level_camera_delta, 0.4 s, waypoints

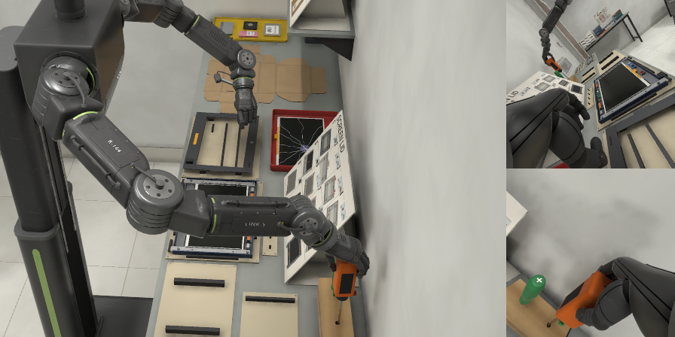R 216 1091 990, 4 100 5, 100 -4 6, 36, tips 12 20 104, 18 69 107, 1 69 106, -12 69 102, -23 68 92. L -15 1219 1668, -1 97 -26, -13 26 96, 17, tips 14 -19 90, 14 -61 92, 6 -36 63, -8 -34 55, -18 -33 50. Base. Camera 1340, 1 64 77, 100 -2 0

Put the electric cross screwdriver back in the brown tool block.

R499551500500500500485t502533486i500491500m501482495r501494499l500500500 L499500501500500500501t500500500i500500500m500500500r500500500l500500500 B500500500
